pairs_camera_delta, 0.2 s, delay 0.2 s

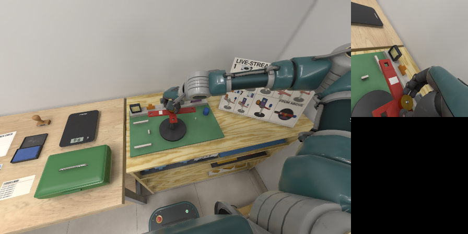R -16 -36 586, -2 57 82, -70 -59 40, 25, tips 13 26 124, 24 64 125, 7 68 125, -10 43 56, -22 42 51. Base. Head -13 53. Camera 634, 0 -60 -80

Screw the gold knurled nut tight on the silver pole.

position x=+0 y=+0 z=+0 rotation rx=+0.0 ry=+0.0 rz=-0.1 grip=+15 thumb thumb_x=+2 thumb_y=-8 thumb_z=+0 index index_x=-1 index_y=+10 index_z=+0 middle middle_x=+0 middle_y=+6 middle_z=+0 ring ring_x=+0 ring_y=-2 ring_z=+6 little little_x=+0 little_y=-2 little_z=+5 | base forward=+0 left=+0 turn_left=+0.0 | head pan=+0.1 tilt=+0.0
